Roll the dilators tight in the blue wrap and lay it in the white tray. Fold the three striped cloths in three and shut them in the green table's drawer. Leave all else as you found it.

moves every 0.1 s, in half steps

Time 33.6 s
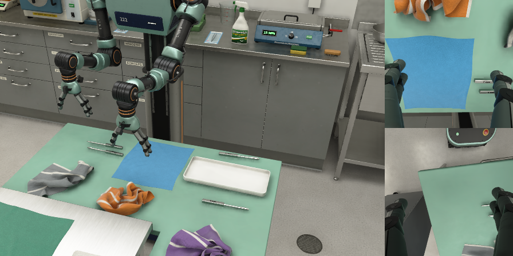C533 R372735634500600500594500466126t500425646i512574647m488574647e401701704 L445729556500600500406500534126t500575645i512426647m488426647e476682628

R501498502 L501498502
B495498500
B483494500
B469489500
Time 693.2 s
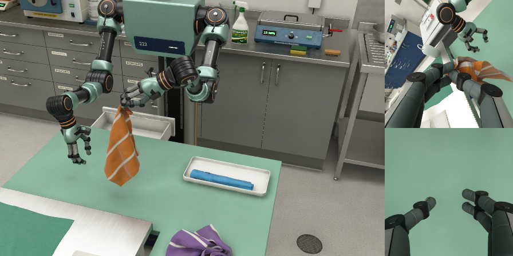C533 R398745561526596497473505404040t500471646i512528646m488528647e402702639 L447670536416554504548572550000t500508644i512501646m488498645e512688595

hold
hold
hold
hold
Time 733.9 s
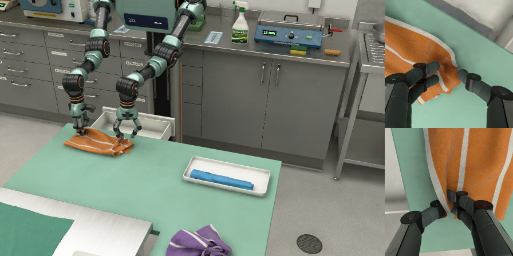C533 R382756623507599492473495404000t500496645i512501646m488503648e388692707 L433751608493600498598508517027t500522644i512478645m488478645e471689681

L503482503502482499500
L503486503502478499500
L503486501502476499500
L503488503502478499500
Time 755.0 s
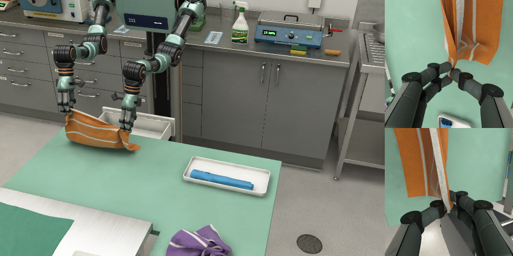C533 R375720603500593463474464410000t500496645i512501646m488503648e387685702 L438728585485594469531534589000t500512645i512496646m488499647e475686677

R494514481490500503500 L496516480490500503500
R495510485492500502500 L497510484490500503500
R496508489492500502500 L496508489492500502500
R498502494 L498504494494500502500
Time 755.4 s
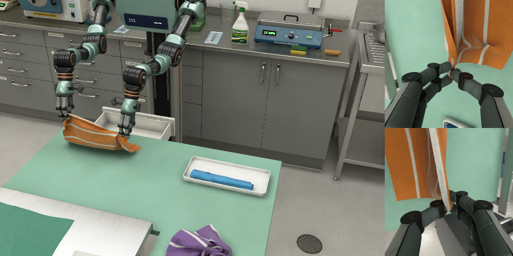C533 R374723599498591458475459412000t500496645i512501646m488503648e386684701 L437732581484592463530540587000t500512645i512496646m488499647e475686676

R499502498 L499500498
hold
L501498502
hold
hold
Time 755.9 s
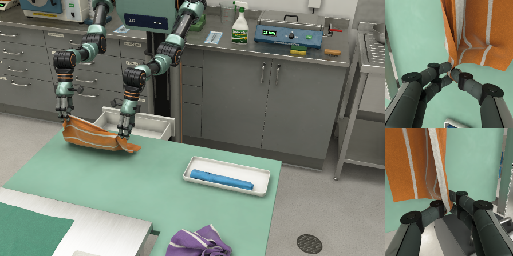C533 R373723598498590457475458413000t500496645i512501646m488503648e386684701 L436732580483591462530541586000t500512645i512496646m488499647e475685676

R502498506 L502498506
R502500508 L502498508
R504502511502500499500 L504502511504498499500
R505504517506500498500 L505504517506498498500
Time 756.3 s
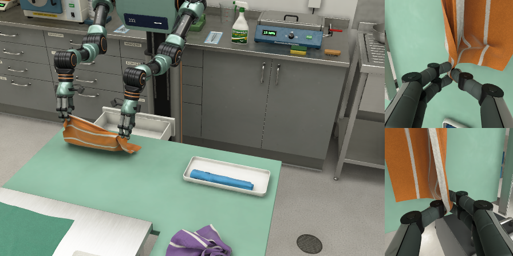C533 R374724599498591458475459412000t500496645i512501646m488503648e386685702 L437732581484591463530540587000t500512645i512496646m488499647e475686677

R507506521508500499500 L507508521510498497500
R506508525508500499500 L508510525511498496500
R507510529510500499500 L509510529511498496500
R508514531513500500500 L510514532511498496500
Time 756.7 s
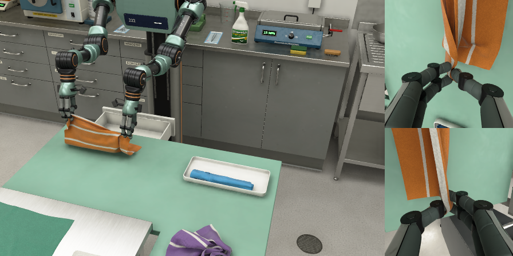C533 R375727604499594465475466409000t500496645i512501646m488503648e387687703 L438735586487595471529532590000t500512645i512496646m488499647e475687678

R509514529513500500500 L510514530512498498500
R509516529512500498500 L507514529514496498500
R508516531512502498500 L509516529513496496500
R507516529513502500500 L507516529513498496500
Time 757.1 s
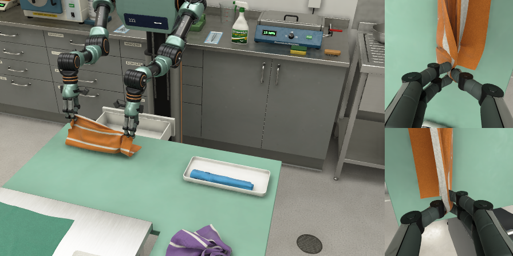C533 R377731610500596474474474407000t500496645i512501646m488503648e388688704 L440739592489597480528523593000t500512645i512496646m488499647e476688678

R507518529513500500500 L507516529512498498500
R507518529510500499500 L509518529512498498500
R507518529510500497500 L509520529510500497500
R509520529510500497500 L510522530510500497500
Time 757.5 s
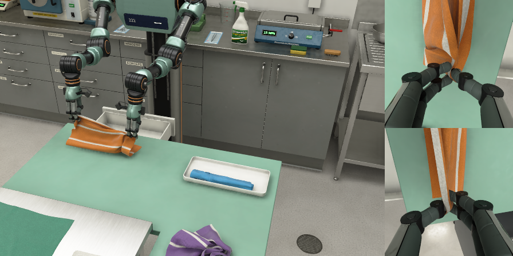C533 R379735616501598481473482405000t500496645i512501646m488503648e389690705 L442744598491599488527514595000t500512645i512496646m488499647e476690679

R507522527508500498500 L507522529508500498500
R507522527508500498500 L509522529508500498500
R507522527508500498500 L507522529508500498500
R508522527508500498500 L507520527508500498500
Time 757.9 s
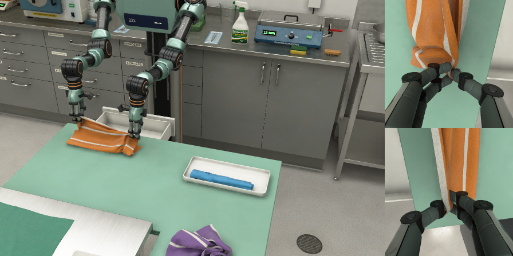C533 R380740621502599487473488404000t500496645i512501646m488503648e390693707 L443749604493600493527508596000t500512645i512496646m488499647e477693682

R508522527510500497500 L506518525510500497500
R507522527510500497500 L507516523508500498500
R507522527508500498500 L507514521506500498500
R507522527508500499500 L507512521506500498500
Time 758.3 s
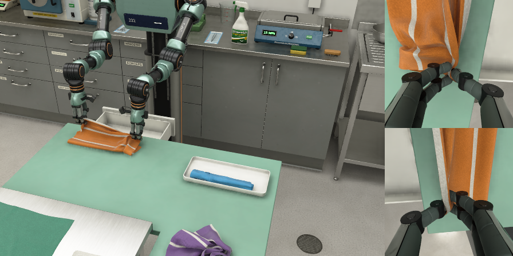C533 R381745626504600493473494404000t500496644i512501646m488503648e391695709 L445753608494600498527503596000t500512645i512496646m488499647e477695683

R508522527508500499500 L507510521506500498500
R509524529508500498500 L506508519506500498500
R507522529508500498500 L504508518506500498500
R507518527508500498500 L504506518506500498500
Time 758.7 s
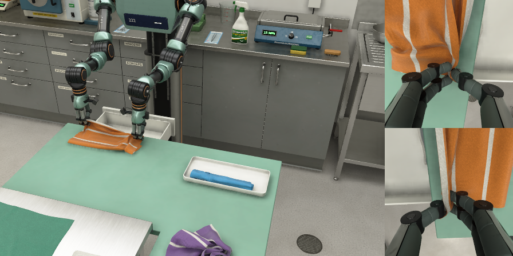C533 R383751632505600499473501404000t500497644i512501646m488503648e392698712 L446755612496600503527498596000t500512645i512496646m488499647e477696684

R507518529510500497500 L504504518
R510516530510500497500 L505502515502500499500
R508514533510500497500 L505500515502500499500
R510512532511500496500 L505498515504500499500
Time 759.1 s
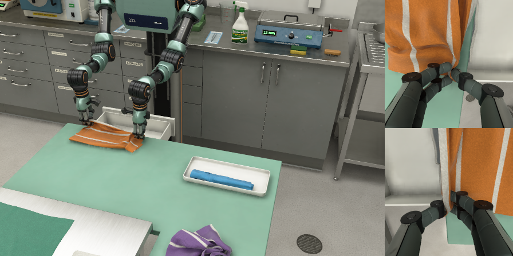C533 R385755639508600506473508404000t500497644i512501646m488503648e393700714 L447756615496600505527496596000t500512645i512496646m488499647e477698686

R508508533511500496500 L504500518506500498500
R508506533511500496500 L504500520506500498500
R508502533511500496500 L507498523508500498500
R510500530511500496500 L508496527508500498500
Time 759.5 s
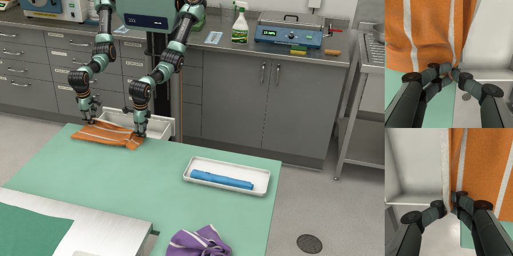C533 R387756645510598515473517405000t500497644i512501646m488503648e393702716 L448756619498599510527491596000t500512645i512496646m488499647e478699687

R508500527510500497500 L508498527508500498500
R507498521508498498500 L505498523506500498500
R504498513 L505498517504500499500
R503498510504500499500 L504498511504500499500
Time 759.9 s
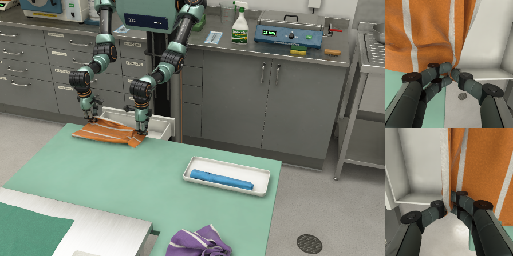C533 R388756649512597519474522406000t500497644i512501646m488503648e394703717 L449756623499599514527487595000t500512645i512496646m488499647e478701689

hold
hold
hold
hold
R499494503498500501500 L501496502
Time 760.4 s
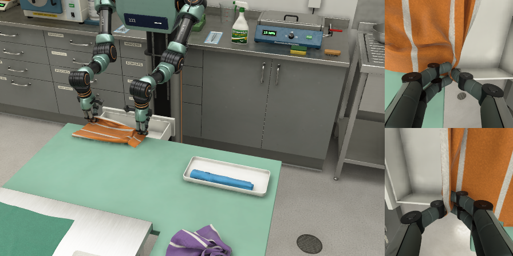C533 R388756649512597520474522406000t500497644i512501646m488503648e394702717 L449756623499599515527486595000t500512645i512496646m488499647e478701689

R498492501 L501494502498500501500
R500486500498500501500 L501490502
R499480498496500501500 L499486503498500501500
R499472496494500502500 L499482498496500501500
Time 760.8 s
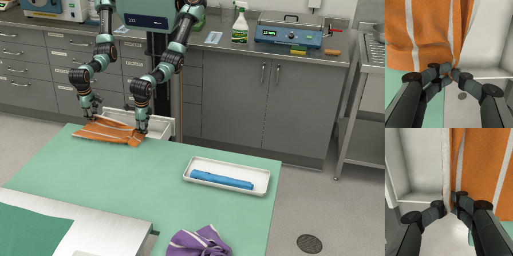C533 R388753648511598517473520406000t500497644i512501646m488503648e394703717 L449754623499599513527487595000t500512645i512496646m488499647e478701690

R498468494495500504500 L499480498
R497464490493500504500 L499478498496500501500
R496462487492500502500 L498474494496500501500
R496462487492500502500 L498474494496500501500
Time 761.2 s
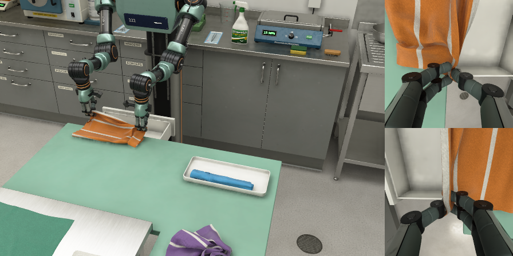C533 R387746646509599513473514405000t500497644i512501646m488503648e395702716 L448750621498599511527490596000t500512645i512496646m488499647e477701690

R495464485492500502500 L498474492496500501500
R495466485490500503500 L498476492496500501500
R495466483490500503500 L497476490494500502500
R495466483490500503500 L497476490494500502500
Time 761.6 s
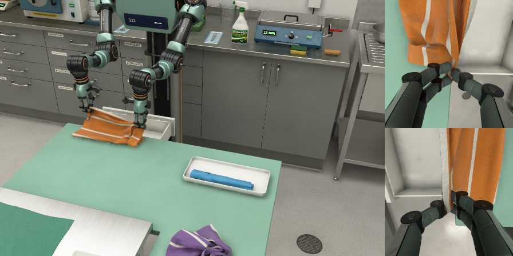C533 R386739642507600506473508404000t500497644i512501646m488503648e395701715 L448745619497600507527494596000t500512645i512496646m488499647e477700689

R494468481490500503500 L496476489494500502500
R493468479490500503500 L496476487492500502500
R493468477490500503500 L496476487492500502500
R492468475490500503500 L497476484492500502500
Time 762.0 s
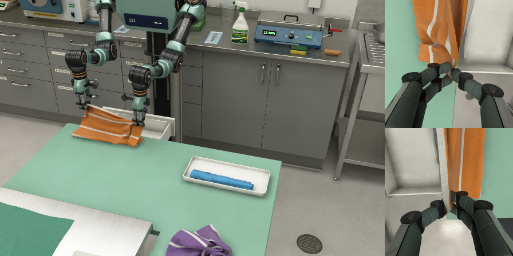C533 R384733637505600500473501404000t500497644i512501646m488503648e395698712 L447741616495600503528498596000t500512645i512496646m488499647e476699688

R492472475490500503500 L496476482494500502500
R492474473490500501500 L496478480494500502500
R491476471490500501500 L494480481492498502500
R491478471489500504500 L495482483492498502500
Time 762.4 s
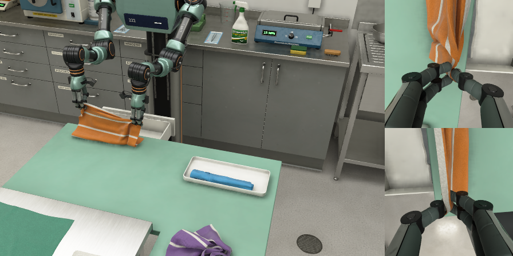C533 R382727630503600492473493404000t500497644i512501646m488503648e394695709 L445736611493600498527504596000t500512645i512496646m488499647e476697686

R493480473489500504500 L495482483492500502500
R493484471489500504500 L494484481492500501500
R492484469489500504500 L493486479492500501500
R490486470490500503500 L493486479492500502500
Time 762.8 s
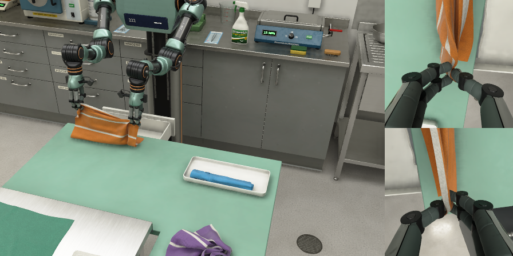C533 R381725624501599486473486405000t500496644i512501646m488503648e393692707 L444734607493599493527509596000t500512645i512496646m488499647e475694684

R489486466488500502500 L493486479490500503500
R491488465488500502500 L493488479490500503500
R492492467489500504500 L493492479492500502500
R490494468489500504500 L494494481492500502500
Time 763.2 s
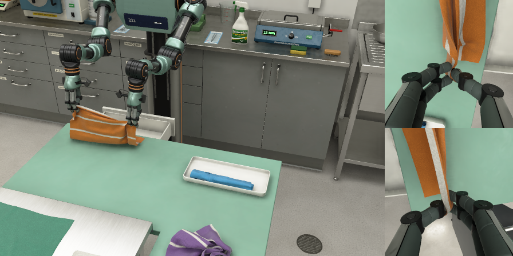C533 R379723616499598478473478406000t500496645i512501646m488503648e391689704 L442732602491599487527515595000t500512645i512496646m488499647e475692682

R490498468487500504500 L494496481492500502500
R492498469487500504500 L495498483492500502500
R493500473489500504500 L495498485492500502500
R493498479490500503500 L496498489494500502500
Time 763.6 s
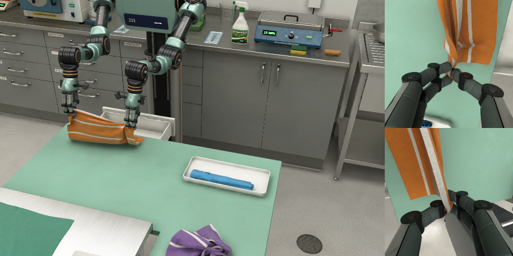C533 R377723608496595469474469408000t500496645i512501646m488503648e390687703 L441732597489598482526521594000t500512645i512496646m488499647e475691681

R495498483490500503500 L498498492494500502500
R496498489 L499498496
R498500494496500499500 L500500500
L500498500
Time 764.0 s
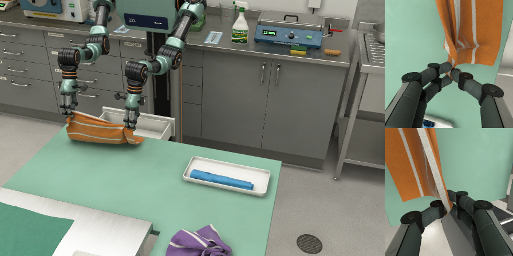C533 R376723605495594466474466410000t500496645i512501646m488503648e389686702 L441732596488597480526523594000t500512645i512496646m488499647e475691681

hold
hold
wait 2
R502498506 L502498506
R502500508503500501500 L502500508
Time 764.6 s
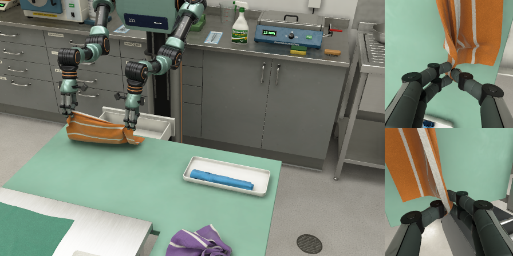C533 R376723605495594466474466410000t500496645i512501646m488503648e389687703 L441732596488597480526523594000t500512645i512496646m488499647e475691681

R504502511504500501500 L502502514504500499500
R505502515506500498500 L504504518506500498500
R507506523508500498500 L507508523506500498500
R507510527510500497500 L508510527508500498500
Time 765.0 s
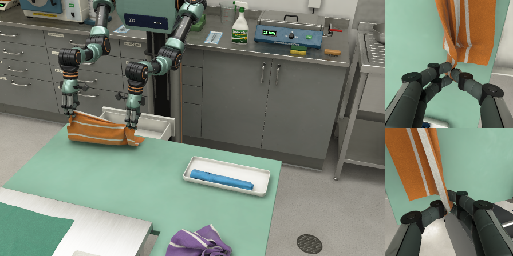C533 R377725608496595470474470408000t500496645i512501646m488503648e390687703 L442734599489598483526519595000t500512645i512496646m488499647e475692682

R510512530511498496500 L508512531510500497500
R508514531511498496500 L508512531510500497500
R508516531511500496500 L510516532511502494500
R508516531511500496500 L510518530511502494500
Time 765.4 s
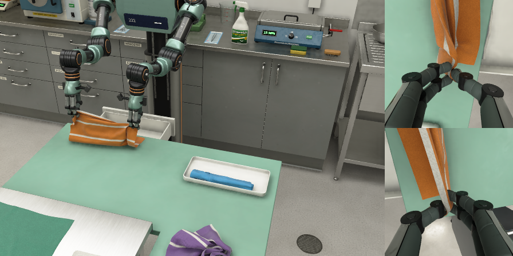C533 R379729615499598478474479406000t500496645i512501646m488503648e390689704 L443737606492599491528511596000t500512645i512496646m488499647e476695684

R509516529511500496500 L507518529511500496500
R509518529513500496500 L507518527510500497500
R507518529512500498500 L508518527510500497500
R507518529510500499500 L508518527510500497500
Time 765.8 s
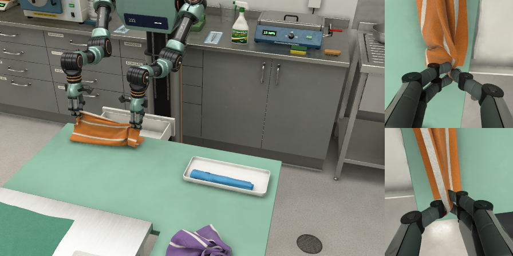C533 R380733621501599487473488404000t500496645i512501646m488503648e391691705 L445741611495600498528503596000t500512645i512496646m488499647e476697686

R507520529510500497500 L508520527508500498500
R507520527508500498500 L508522525508500498500
R507522527508500498500 L505524523508500498500
R507522527508500498500 L507524523508500498500
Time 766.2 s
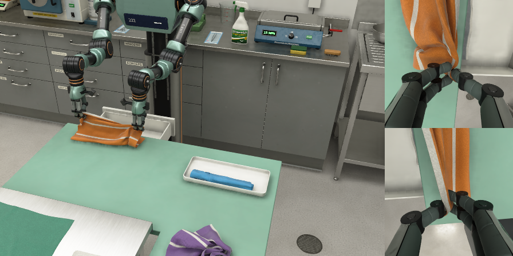C533 R382737625503600492473493404000t500497644i512501646m488503648e392693708 L446746615496600503528498596000t500512645i512496646m488499647e476699688

R506524525508500498500 L507524523508500498500
R506524525508500498500t500523485 L507522521508500498500
R506524525508500498500 L505518517508500498500
R505526523508500498500 L505516515506500498500
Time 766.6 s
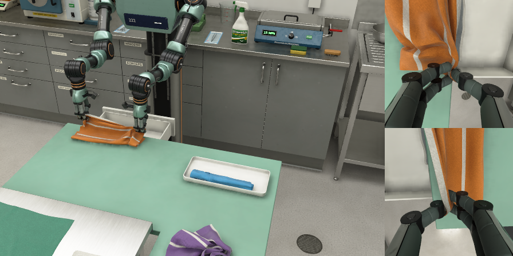C533 R383743631505600499473500404000t500497644i512501646m488503648e392696710 L447751620498600510528491596000t500512645i512496646m488499647e477700689

R505526523508500498500 L504512513504500499500
R505526523508500498500 L504512513504500499500
R505526523508500498500 L504508511504500499500
R505526522508500498500 L504508511504500499500
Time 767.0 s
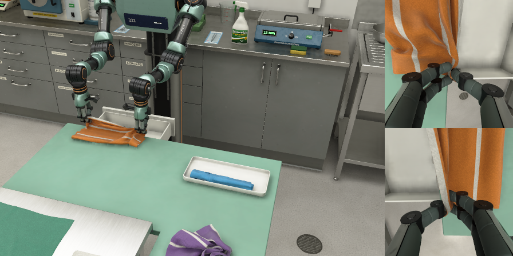C533 R384749636506600504473506404000t500497644i512501646m488503648e392698712 L448754622499599512528488595000t500512645i512496646m488499647e477701690

R504526518506500498500 L501508510
R503524516504500499500 L501506508502500499500
R504520513504500499500 L502504506
R504514511504500499500 L502502506502500499500
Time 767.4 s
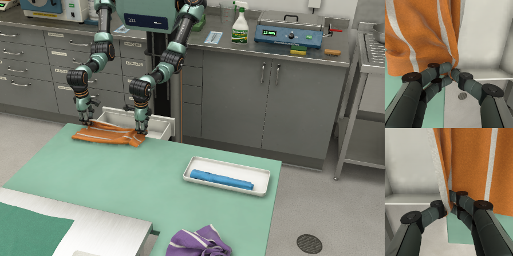C533 R385755638507599508473510404000t500497644i512501646m488503648e392699713 L448756623499599514528487595000t500512645i512496646m488499647e477701690

R502508508 L501502504
R502506506
hold
hold
hold
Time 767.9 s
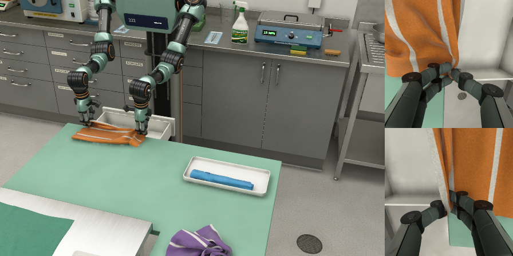C533 R385756639507599508473510404000t500497644i512501646m488503648e392699713 L448756623499599514528486595000t500512645i512496646m488499647e477701690

R502496506502500499500 L502498506
R501496508t500517489i500488492m500483490 L502498508503500501500t500480489i500513493m500514492
R501496508t500498498i500505498m500502497 L503496510t500496496i500496498m500495498
R502496508t500479501i500518500m500520499 L502496508t500513500i500480501m500482500
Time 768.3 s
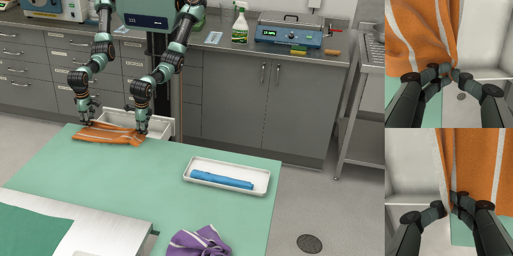C533 R385756640508599509473511404000t500496643i512504645m488505647e392700714 L449756624499599516528485595000t500511644i512494645m488497646e478701690

R502496508502500499500t500475502i500525501m500520499 L501496510t500518501i500476501m500476500
R502496508t500474502i500525501m500523500 L501496508502500499500t500519502i500478501m500476501
R501496508t500488501i500514501m500513500 L502496508t500510500i500489500m500485500
R501496510502500499500t500496500m500506500 L502496508t500503500m500493500
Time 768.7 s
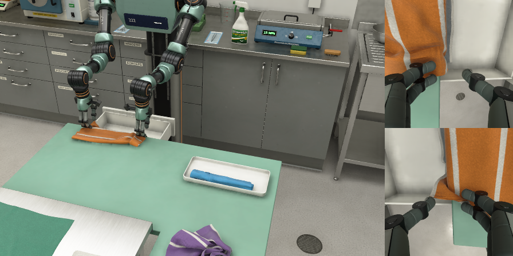C533 R385755641508599510473512404041t500470646i512528647m488528646e393700714 L449756626499599516528484595041t500530645i512472646m488473646e478702691

R503496510 L503496510502498499500
R502496508t500501500 L502496508
R502496508i500499500 L502496508
R501496510502500499500 L502496508
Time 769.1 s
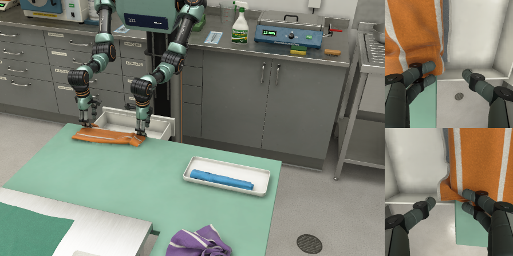C533 R386755642508599511473513405040t500471646i512529647m488528646e393701715 L449755627499598517527484595041t500529645i512472646m488472646e478702692

R503496510 L501496510502500499500
R502496508
L502498506i500501500
hold
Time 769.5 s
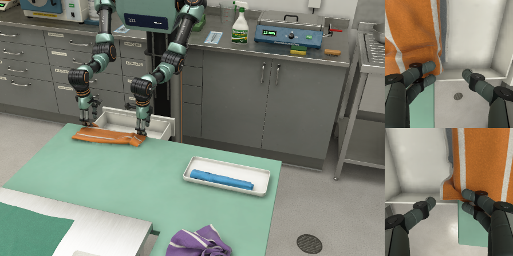C533 R386755644509599512473514405040t500471646i512528647m488528646e393701715 L450755628499598518527483595041t500529645i512472646m488472646e478703692

hold
hold
R500498506502500499500 L502496506
R502498512 L503496510
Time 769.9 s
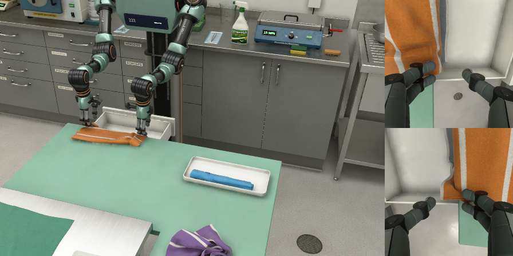C533 R386755644509599513473515405040t500471646i512528647m488528646e393701715 L450755629499598518527483595041t500529645i512472646m488472646e478703692

R504496518504500499500 L505494515
R507494523508500498500 L505492517502502499500
R507492523510500497500 L505488517
R506490519510500497500 L503486516
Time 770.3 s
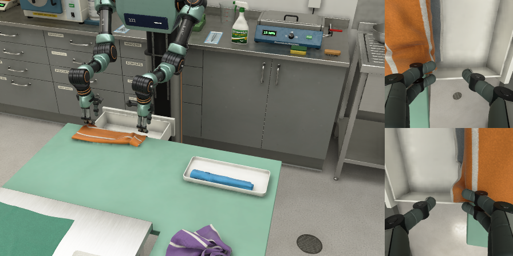C533 R387754648510598518473520406040t500471646i512528647m488528646e394702716 L451753631500598519527482594041t500529645i512472646m488472646e478705695

R504488511 L501484510498500501500
R502484506 L499482503494500502500
R499480498496500501500 L494480495492500502500
R500476494 L493478492490500503500
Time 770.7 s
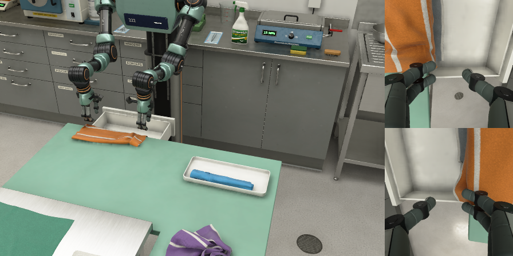C533 R388750648511598518473520406040t500471646i512528647m488528646e394702716 L450750631499599515527486595041t500529645i512472646m488472646e477706697

R499476490496500501500 L494476487490500503500
R498476486496500501500 L494480487492500502500
R498482488496500501500 L494484487
R499488492 L496490493498500501500
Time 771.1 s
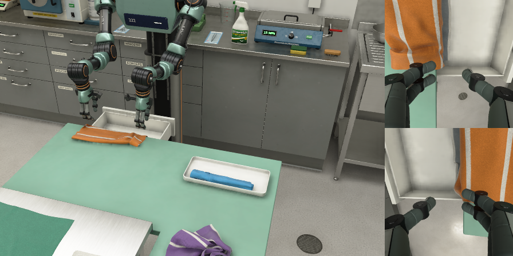C533 R387746645510598516473518405040t500471646i512528647m488528646e394700714 L449746628497599511528491596041t500529645i512472646m488472646e477705696

L499494498
L500496500
hold
hold
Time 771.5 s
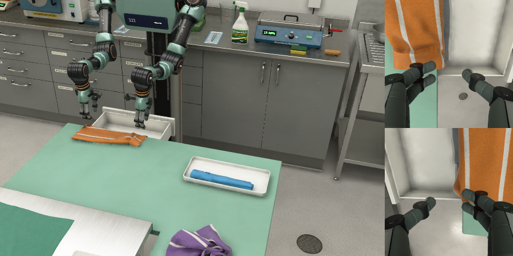C533 R387746645510598516473518405040t500471646i512528647m488528646e394700714 L449746628497599510528491596041t500529645i512472646m488472646e476705695

hold
R500498500t500503500i500497500m500498500 L500498500t500498500i500502500m500502500
R501498496498500501500t500511500i500488500m500489500 L499498498497500499500t500489500i500511500m500510500
R499498490496500501500t500512500i500487500m500488500 L498498494t500488500i500512500m500511500
R499498484494500502500t500512500i500487500m500488500 L495498491498500501500t500488500i500512500m500511500
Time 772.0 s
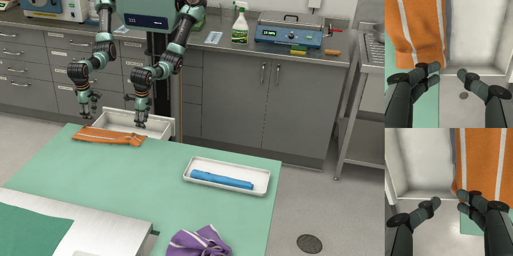C533 R387746644509598515473517405024t500479646i512520647m488521647e394699713 L448746627498600509528492596026t500522646i512480647m488479646e476704695

R497498478492500502500t500505500i500494500 L493500485496500501500t500495500i500504500m500505500
R497500471490500503500t500505500i500495500m500495500 L492500482494500500500t500493498i500505499m500505499
R497502470490500503500t500502499i500497499m500499499 L492502482494500500500t500497500i500503500m500503500
R497502470489500504500t500509497i500492497m500494498 L491502480494500502500t500496500i500504500m500504500
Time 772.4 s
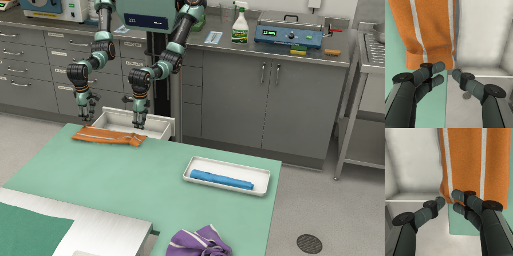C533 R386747637507599509473511404010t500486645i512512647m488513646e393697711 L447746623497600506528495596011t500513645i512486646m488485646e475702693

R497504470489500504500t500503499i500497499m500498500 L492506482496500501500m500504501
R497506471487500504500t500507498i500494498m500494499 L494506481494500500500t500494497i500505498m500505498
R497506471487502504500t500498501i500503501m500500501 L493506483494500500500t500485493i500512495m500511495
R497508476489500506500t500497502 L493508485494500500500t500501500i500500501m500501500
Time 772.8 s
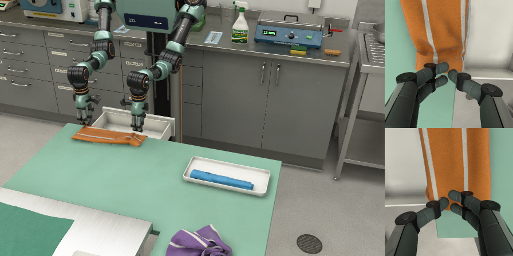C533 R386749630504600499472501404001t500491644i512508645m488509646e393696710 L445748618497600502528499596000t500504641i512494644m488493644e475701691

R497508478493500504500t500496502 L493510485t500505503i500497502m500498502
R498514480494500502500 L494514487
R498518480 L494518489
R497522484 L496522493
